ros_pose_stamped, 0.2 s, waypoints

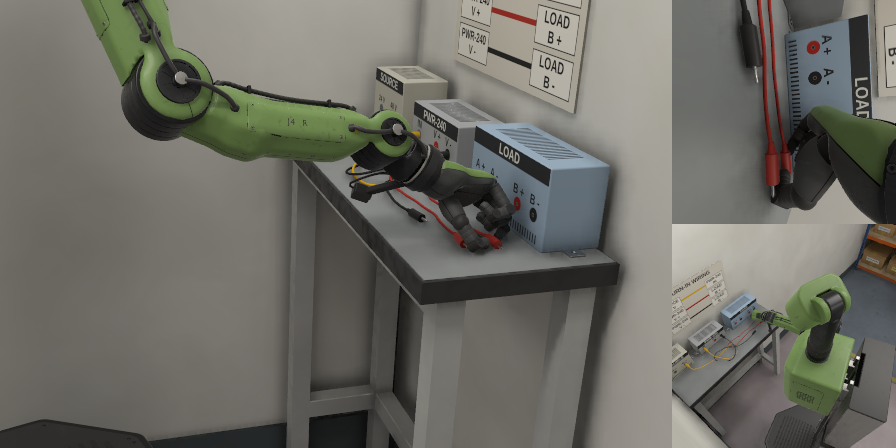R 536 -501 1, 22 -67 -71, 96 26 5, 10, tips 16 29 106, 17 65 108, 6 43 74, -10 40 66. Base. Camera -295 -1323 460, 53 77 -36, 83 -55 4
pose: {position: {x: 0.5361, y: -0.5014, z: 0.0012}, orientation: {x: 0.570, y: 0.729, z: -0.211, w: 0.316}}
gripper: {position: 0.0102}
thumb: {thumb_x: 0.0156, thumb_y: 0.0287, thumb_z: 0.1064}
index: {index_x: 0.0175, index_y: 0.0646, index_z: 0.1081}
middle: {middle_x: 0.0063, middle_y: 0.0433, middle_z: 0.0739}
ring: {ring_x: -0.0100, ring_y: 0.0403, ring_z: 0.0657}
base: {forward: 0.0000, left: 0.0000, turn_left: 0.000}

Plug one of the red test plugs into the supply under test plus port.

pose: {position: {x: 0.5352, y: -0.5018, z: 0.0010}, orientation: {x: 0.527, y: 0.741, z: -0.218, w: 0.355}}
gripper: {position: 0.0072}
thumb: {thumb_x: 0.0176, thumb_y: 0.0307, thumb_z: 0.1064}
index: {index_x: 0.0183, index_y: 0.0619, index_z: 0.1080}
middle: {middle_x: 0.0063, middle_y: 0.0433, middle_z: 0.0740}
ring: {ring_x: -0.0103, ring_y: 0.0409, ring_z: 0.0654}
base: {forward: -0.0001, left: 0.0000, turn_left: 0.000}
